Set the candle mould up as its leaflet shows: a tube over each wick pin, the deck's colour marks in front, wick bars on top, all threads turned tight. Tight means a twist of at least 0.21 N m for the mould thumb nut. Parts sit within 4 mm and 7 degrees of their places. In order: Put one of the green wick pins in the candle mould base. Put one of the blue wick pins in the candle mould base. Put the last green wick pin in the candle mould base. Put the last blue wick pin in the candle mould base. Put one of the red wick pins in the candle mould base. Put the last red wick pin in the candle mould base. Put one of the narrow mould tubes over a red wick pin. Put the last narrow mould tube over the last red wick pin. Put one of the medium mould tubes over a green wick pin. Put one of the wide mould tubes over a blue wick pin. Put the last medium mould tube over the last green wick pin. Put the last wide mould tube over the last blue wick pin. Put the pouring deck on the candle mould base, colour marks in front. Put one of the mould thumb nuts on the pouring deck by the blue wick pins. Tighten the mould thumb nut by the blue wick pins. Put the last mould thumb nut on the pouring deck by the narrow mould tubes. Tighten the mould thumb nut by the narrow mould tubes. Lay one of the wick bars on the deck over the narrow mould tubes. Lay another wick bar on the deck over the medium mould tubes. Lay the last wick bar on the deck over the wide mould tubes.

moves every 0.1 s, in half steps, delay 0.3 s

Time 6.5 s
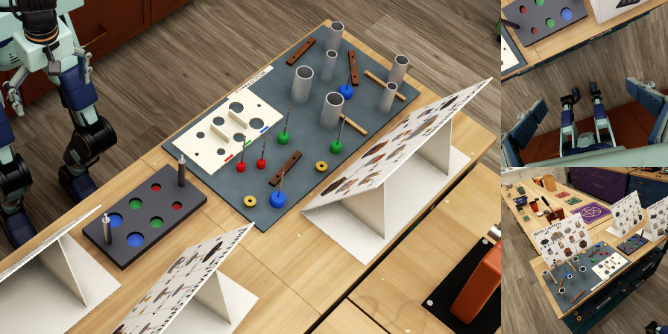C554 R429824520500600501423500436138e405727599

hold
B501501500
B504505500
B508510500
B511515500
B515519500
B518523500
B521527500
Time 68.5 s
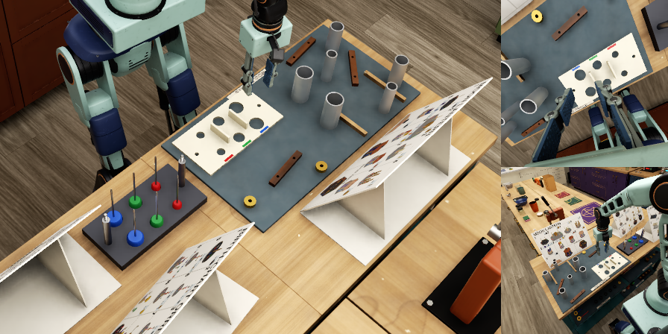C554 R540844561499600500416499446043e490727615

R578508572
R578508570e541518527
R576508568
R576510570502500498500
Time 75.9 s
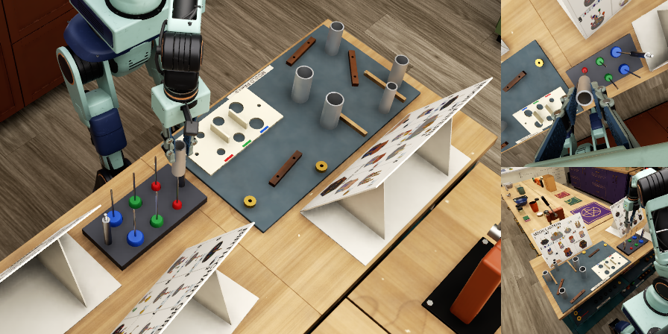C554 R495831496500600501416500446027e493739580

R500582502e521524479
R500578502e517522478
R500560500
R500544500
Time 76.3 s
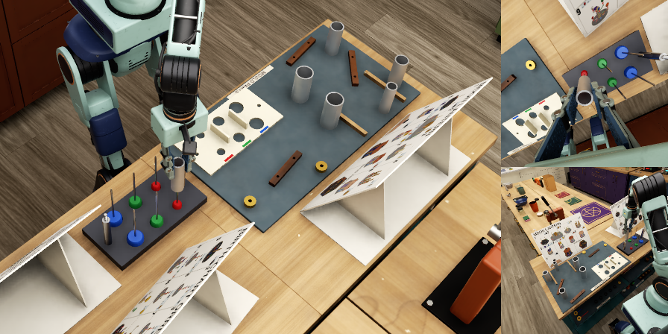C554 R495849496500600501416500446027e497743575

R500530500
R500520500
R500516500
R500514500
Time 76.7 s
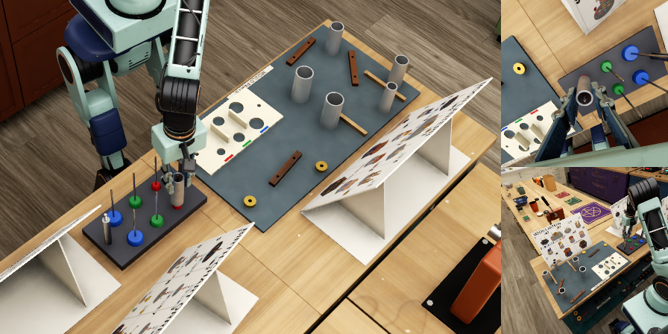C554 R495859496500600501416500446027e498747572

R500508500
hold
hold
R500504500500500500510
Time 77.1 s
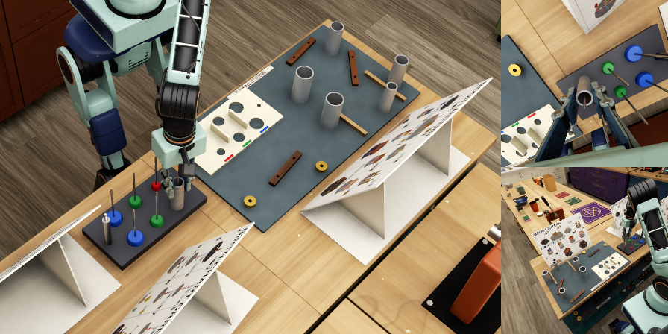C554 R495862496500600501416500446027e499748571

hold
hold
hold
R500486500
R500464500
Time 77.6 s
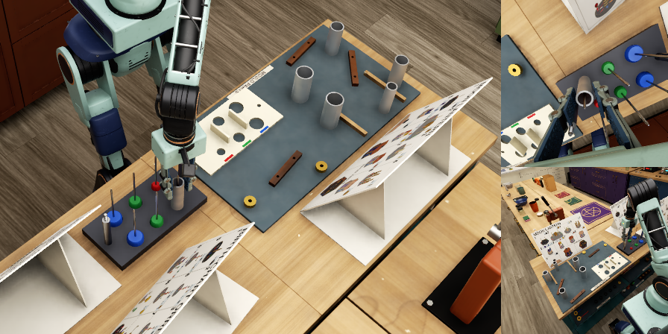C554 R495863496500600501416500446037e499748571

R502440502500500500506
R506420504
R520416513
R535428523
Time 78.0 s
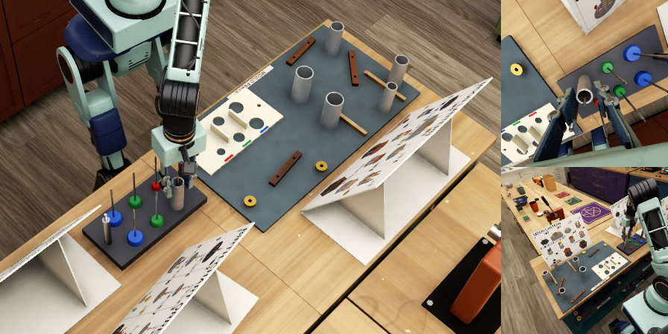C554 R495857496500600500416500446038e497745573

R557452536e511482542
R575480548e521488543
R584498554
R586506556
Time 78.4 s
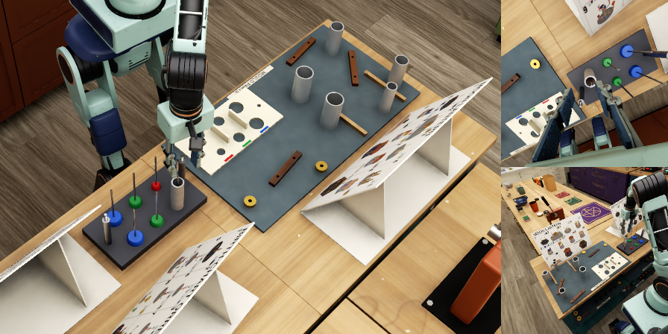C554 R501841500500600500416500446043e497739582

R586508556
R588510557
R586510556
R588510559
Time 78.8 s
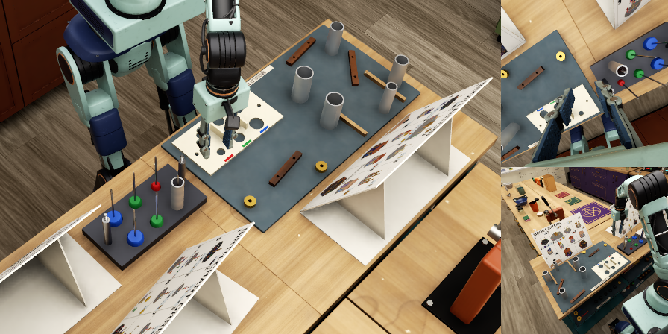C554 R519840512500600500416500446043e501737591

R586508556e529506531
R588508557e531510529
R588508557e529512527
R586508556e529512525
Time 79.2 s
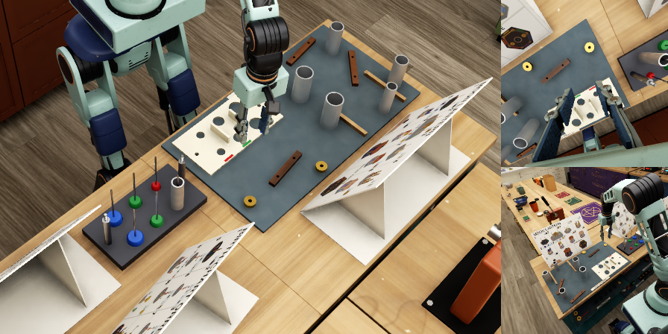C554 R538842524499600500416500446043e507738598

R584508554e529514523
R584510556e531518521
R588510559e533520521
R590508559e535522521
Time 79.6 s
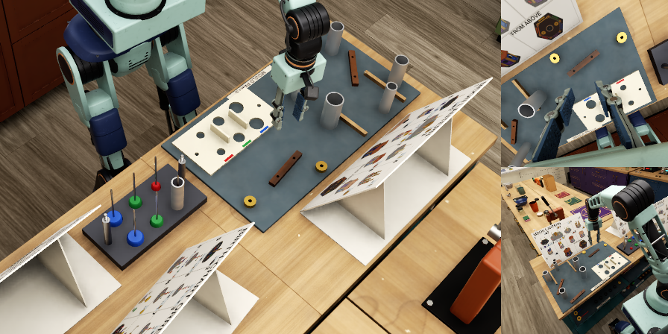C554 R557844537499600500416499446043e513741604

R584508554e535526519
R586510556e535530519
R586510556e536532517
R586508556e538536515
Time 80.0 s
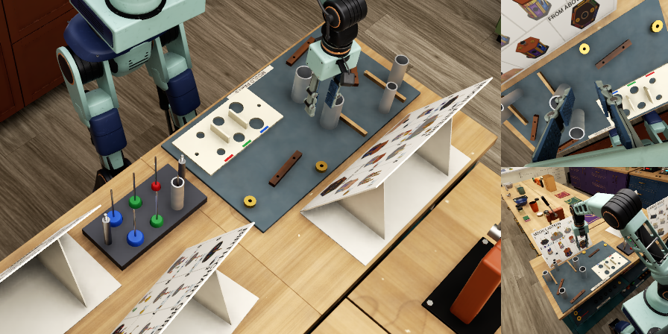C554 R576846549499600500416499446043e521746608

R586508556e538540515
R586510556e540546513
R584512554e540550509
R579512552502500498500e538552505
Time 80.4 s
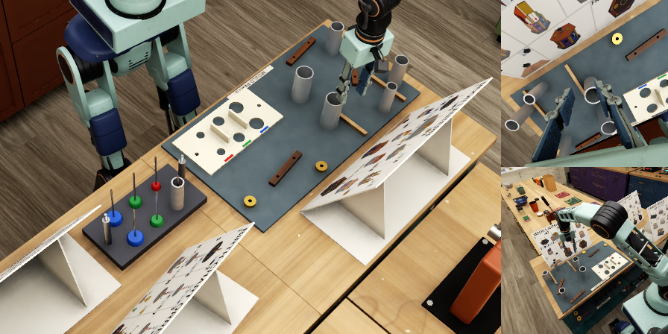C554 R595848562499600500416499446043e530754612

R565510542
R549506533
R529504521
R512502508
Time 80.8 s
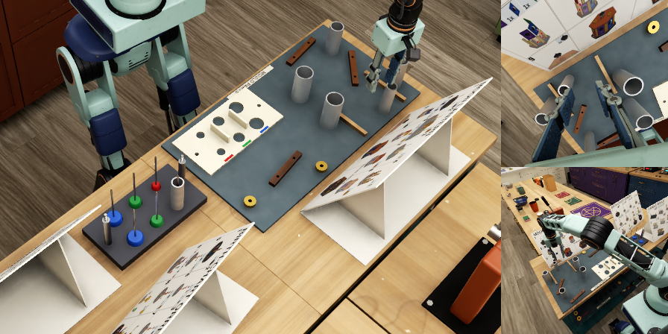C554 R613850573499600501416499446043e538766613

hold
hold
hold
R502524498
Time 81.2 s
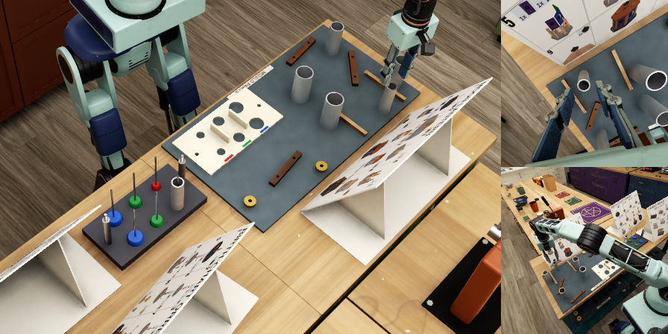C554 R618851577499600501416499446043e540769613

R502548498
R502560500
R500550500
R500534500
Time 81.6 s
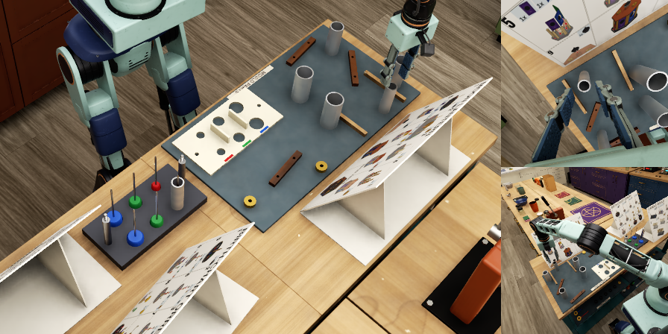C554 R618854577499600501416500446043e541771613

R500520500
R500508500
hold
R500500500
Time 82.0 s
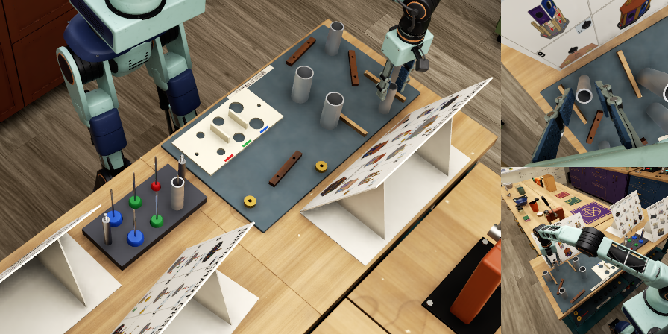C554 R618864577499600501416500446043e542773613

R500500500498500500479
hold
hold
hold
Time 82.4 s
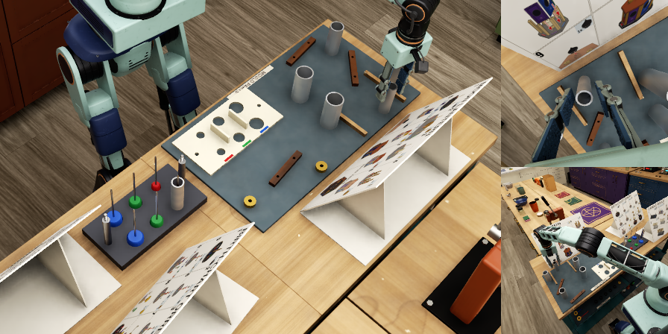C554 R618864577499600500416500446041e542773613

hold
hold
R500488500500500500495
R500468500
R500452500
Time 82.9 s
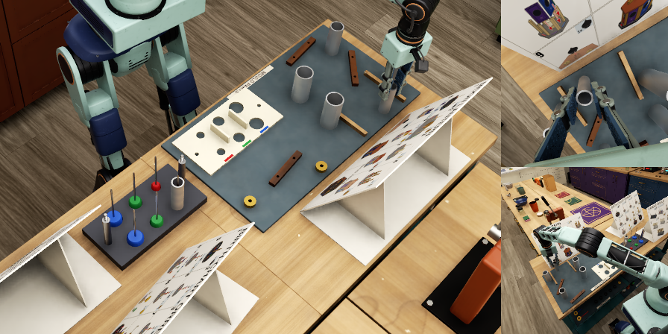C554 R618864577499600500416499446027e542773613

R500450500
R500464500
hold
hold
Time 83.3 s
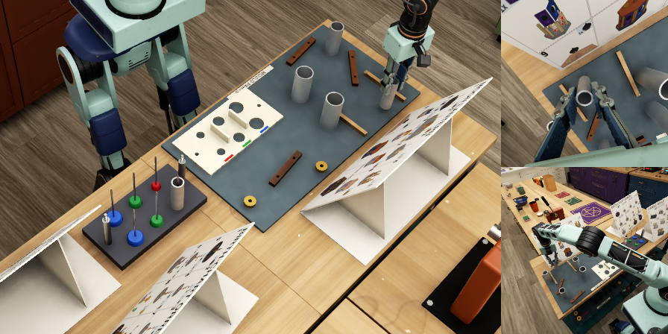C554 R618857577500600500416500446027e541770613

hold
hold
R482486491
R465472481
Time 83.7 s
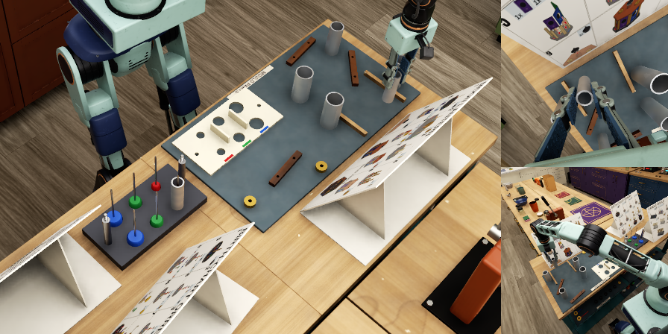C554 R618854577499600500416499446027e541770613

R445454472
R433446466e458438507
R423444462e454438505
R421446460e452442499
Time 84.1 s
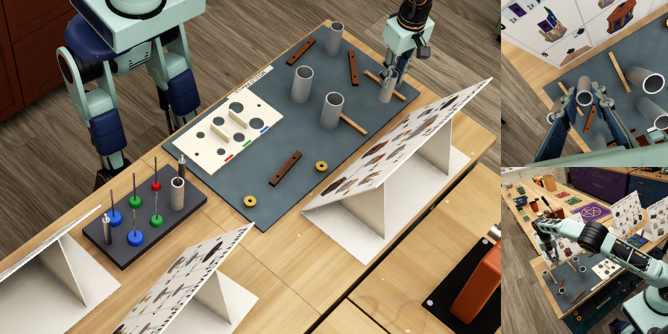C554 R613850574500600500416500446027e536762613

R417454456e450446497
R411464453
R407476453
R407484453
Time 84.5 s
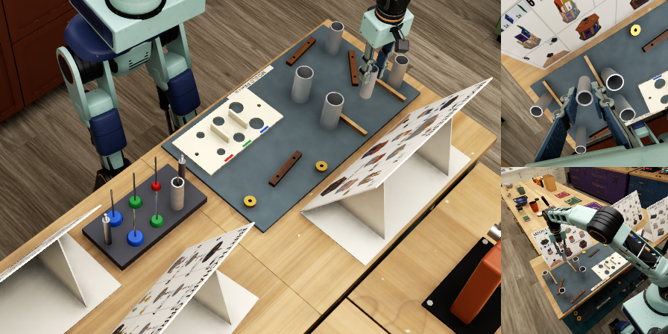C554 R597838566500600500416500446027e525748614

R407490453
R409492451
R405492451
R405490451
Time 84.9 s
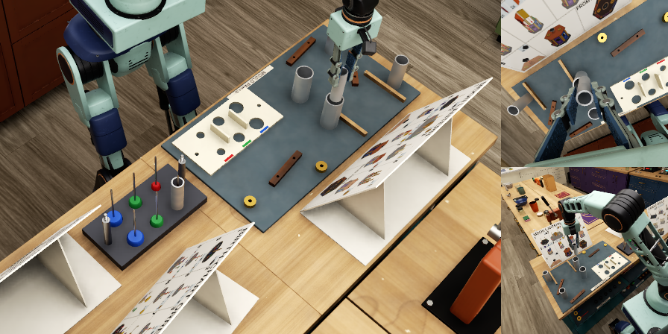C554 R576834556500600501416501446027e513739612

R407490453e462480493
R409492453
R409492453
R405492449
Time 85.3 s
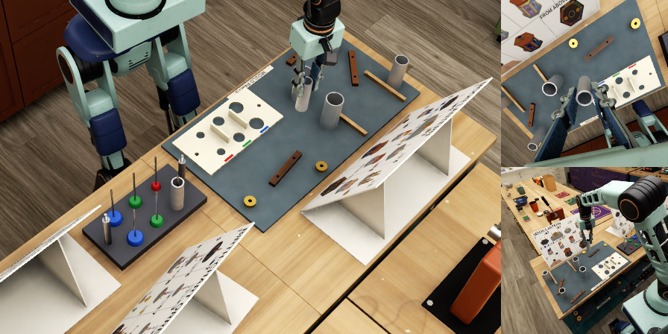C554 R556832545500600501416501446027e503733609

R405492451
R407492453
R405492453
R403492451
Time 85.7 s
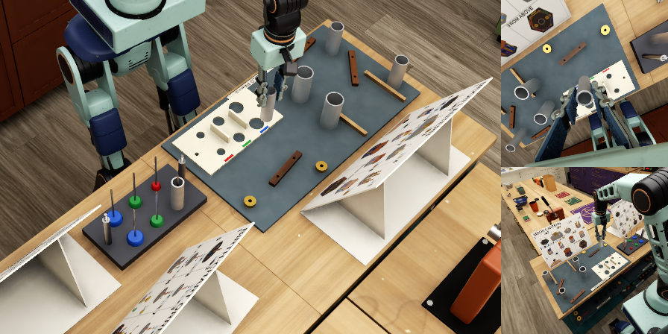C554 R536831535500600501416501446027e495730605

R405492451e484498484
R405492453e489502482
R405494453498500502500
R407498451
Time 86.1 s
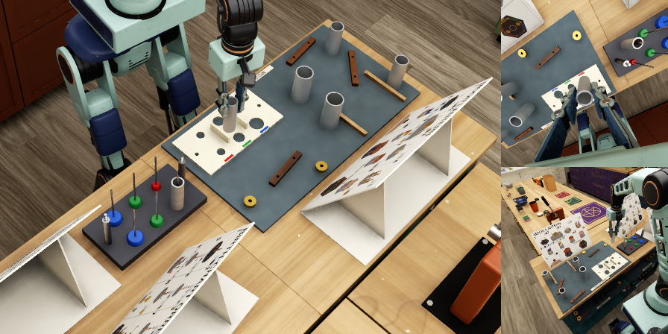C554 R515829524500600501416501446027e490729601

R413502454
R419506460
R437506470
R455506477
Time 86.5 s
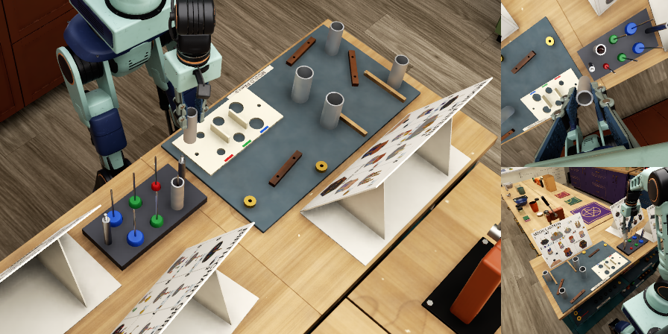C554 R495828514500600501416501446027e488730595

R478504487
hold
hold
hold
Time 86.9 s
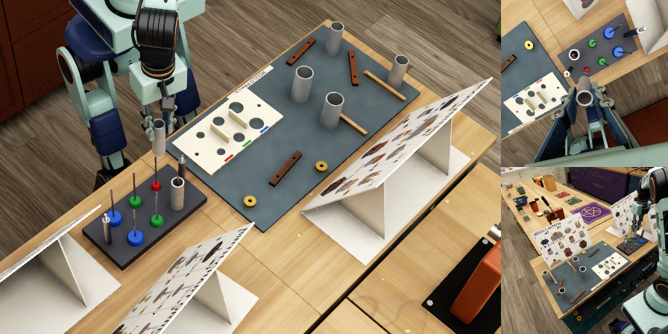C554 R483830508500600501416500446027e487732590

hold
R498524500
R498552500502500500500
R500572498e523518473
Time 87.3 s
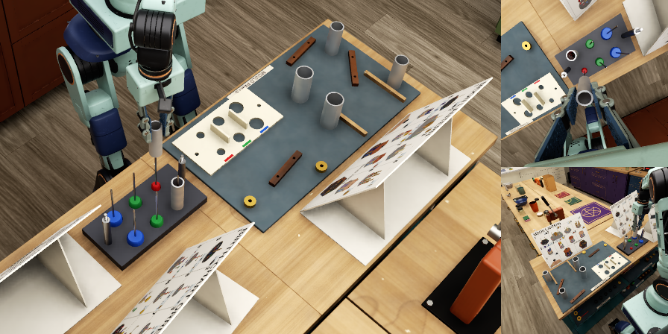C554 R483830508500600500416500446027e487732590

R500582498e525522471
R500584500e521522471
R498578500e515522470
R500560500e511518476
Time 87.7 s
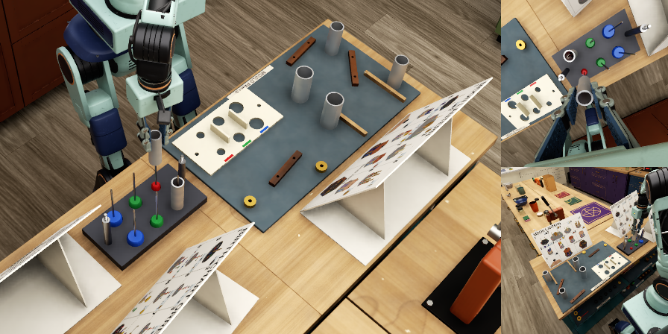C554 R482841507500600501416501446027e491735584

R500546502e509514482
R500528502e506508488
R500520500e504506492
R500516500e502506492
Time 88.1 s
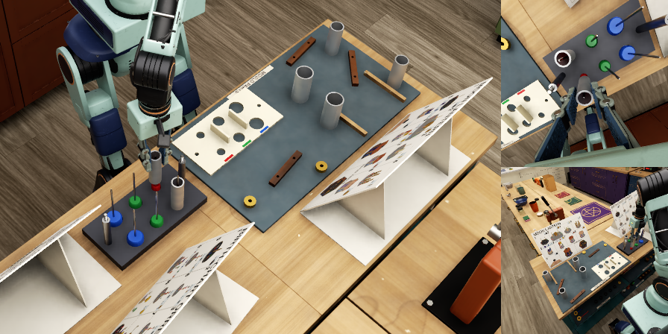C554 R483857507500600501416501446027e494740579

R500516502e502506494
R500510500e502504496
R500504500e502502498
hold
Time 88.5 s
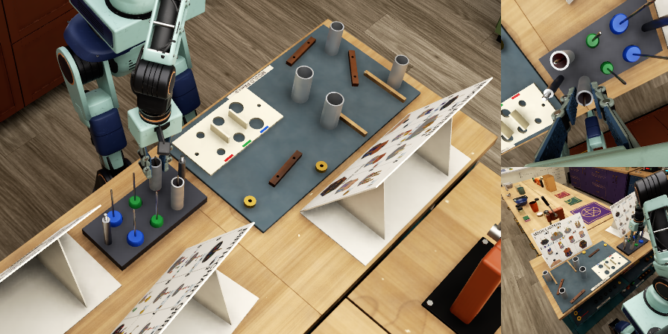C554 R482862507500600501416500446027e494741577

hold
R500500500
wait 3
R500500500500500500510
hold
hold
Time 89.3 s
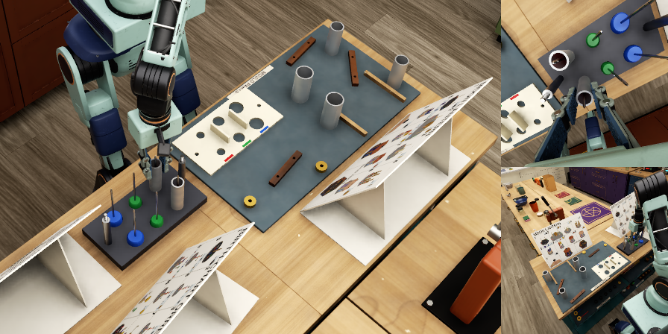C554 R482862508500600501416500446027e495741577

hold
R500492498
R500470500
R502444502500500500514
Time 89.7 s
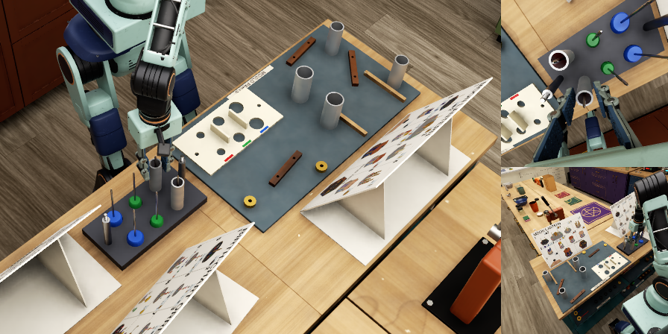C554 R482862508500600501416500446037e494741577

R506420508
R515412518
R533426537
R551452553
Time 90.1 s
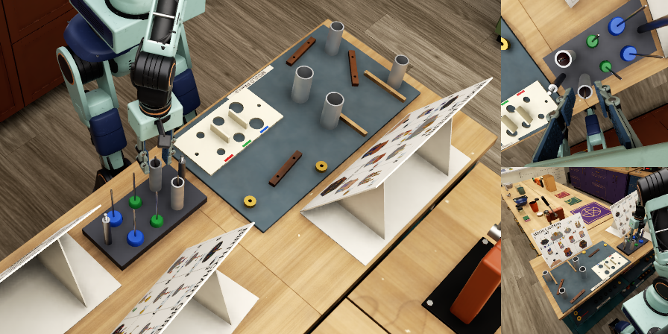C554 R483851508500600501416500446050e492737583

R564478570
R572496578
R574504580
R576506582
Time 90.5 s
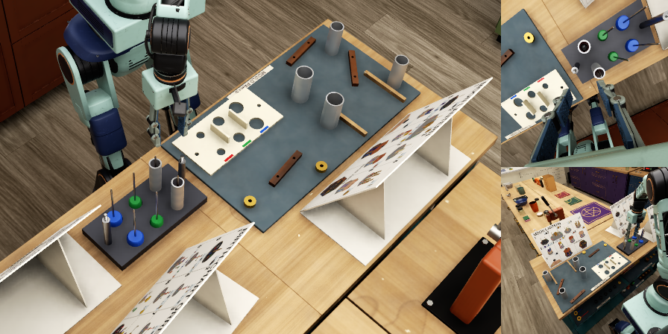C554 R493839519500600500416500446051e488729597

R572506582
R574506582500500498500
R576508582e489492534
R574508580e497496528
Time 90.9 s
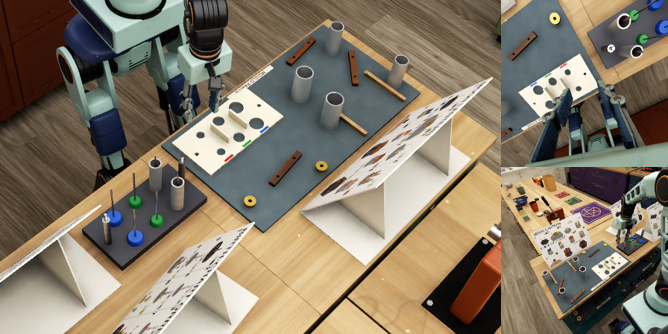C554 R509841537499600500416500446051e483726607

R576506582
R574506582
R572508580
R574508582
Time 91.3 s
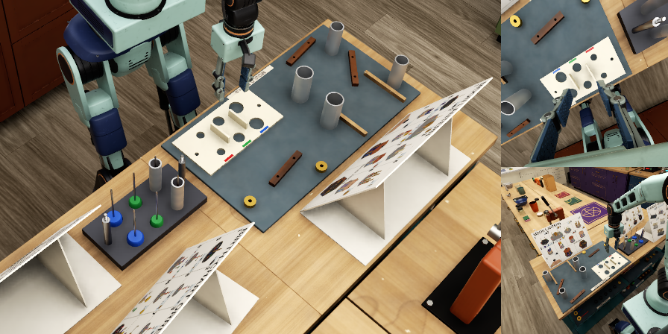C554 R525842555499600500416499446051e481724614

R574508584
R574506582
R574506580
R574508584
